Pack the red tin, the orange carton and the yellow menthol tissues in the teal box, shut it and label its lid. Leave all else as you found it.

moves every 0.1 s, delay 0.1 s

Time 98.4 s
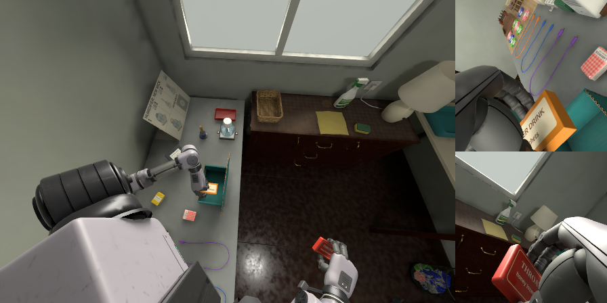C567 R591661225527590535555456571050t515514624i523579626m505579626r488543556l472540551e504644141 L469702287540591491511505599050t515487624i523422625m505421625r488457556l472460551e395637268

hold
hold
hold
L504521501
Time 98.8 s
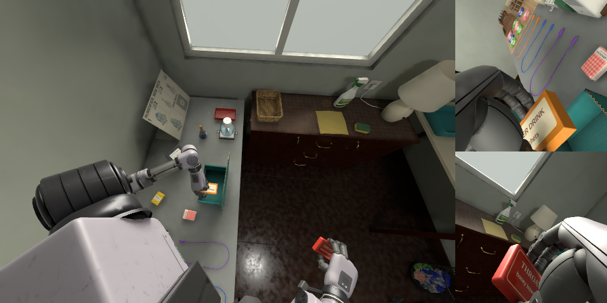C567 R591661225527590534555456571050t515514624i523579626m505579626r488543556l472540551e504644141 L469702287540591491510505599050t515487624i523422625m505421625r488457556l472460551e395637268

L507542502
L510551500
L508549500
L506549500
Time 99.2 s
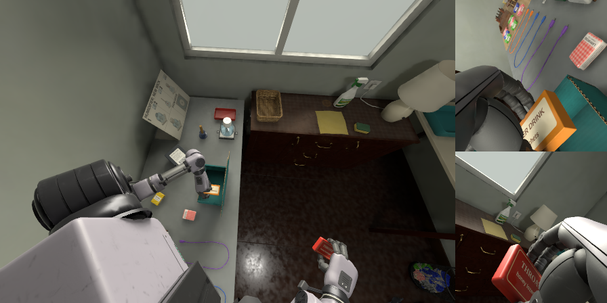C567 R591661225527590534555456571050t515514624i523579626m505579626r488543556l472540551e504644141 L472718287540591491511506599050t515487624i523422625m505421625r488457556l472460551e405643264

Rt503522496m500488497 L505547499
L504543499
L503539499
L502530500
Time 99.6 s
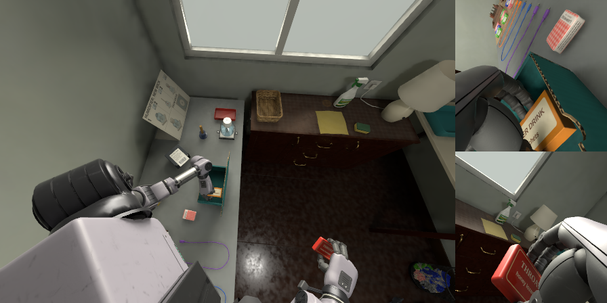C567 R591661225527590534555456571050t516514624i523579626m505579626r488543556l472540551e504644141 L474737287540591490511506599050t515487624i523422625m505421625r488457556l472460551e419648263

L501522501t501483498i500509499m500509498
L500512500t500494500i500503500m500503500
Lt500501500i500499500m500499500
hold
